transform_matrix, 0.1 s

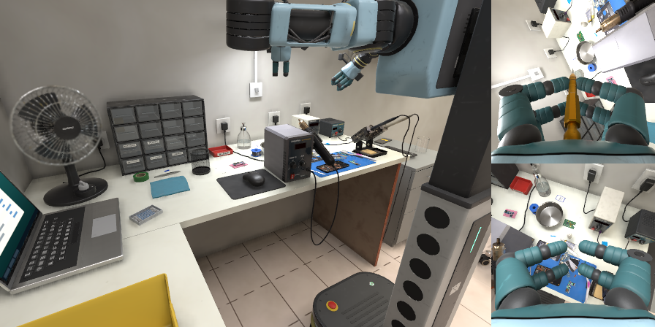R 521 -144 1079, 59 24 -77, 37 -93 0, 13, tips 19 -14 109, 19 14 109, -19 14 109, -19 -14 109. L 459 197 1170, 55 -42 -72, -57 44 -69, 4, tips 19 10 109, 19 -11 109, -19 -5 108, -19 6 107. Base. Camera -366 763 1214, 83 -41 -39, -45 -89 -2
right matrix: 0.712 0.374 0.594 0.521 0.284 -0.927 0.244 -0.144 0.642 -0.005 -0.767 1.079; gripper: 0.013; thumb: 0.019 -0.014 0.109; index: 0.019 0.014 0.109; middle: -0.019 0.014 0.109; ring: -0.019 -0.014 0.109
left matrix: -0.605 -0.573 0.553 0.459 -0.797 0.436 -0.419 0.197 -0.002 -0.694 -0.720 1.170; gripper: 0.004; thumb: 0.019 0.010 0.109; index: 0.019 -0.011 0.109; middle: -0.019 -0.005 0.108; ring: -0.019 0.006 0.107
base: 0.000 0.000 0.000

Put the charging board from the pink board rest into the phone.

right matrix: 0.713 0.374 0.594 0.521 0.284 -0.927 0.244 -0.143 0.642 -0.005 -0.767 1.079
left matrix: -0.605 -0.573 0.553 0.459 -0.796 0.437 -0.418 0.198 -0.002 -0.694 -0.720 1.170; gripper: 0.000; thumb: 0.019 0.005 0.106; index: 0.020 -0.003 0.104; middle: -0.019 0.000 0.104; ring: -0.019 0.000 0.104
base: 0.018 0.048 0.000
